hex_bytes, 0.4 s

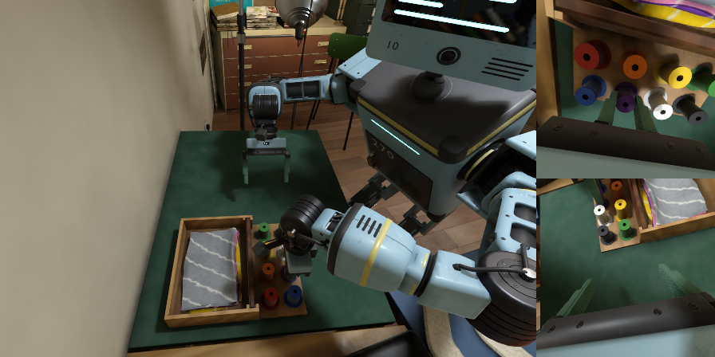R 26 542 543, 6 83 -56, -99 0 -10, 110. L 91 602 291, 0 100 0, -9 0 100, 29. Base. Camera 643, 4 70 71, 100 -6 0

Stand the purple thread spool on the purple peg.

8008008008008008000038007FF7F78008008009A7800800800
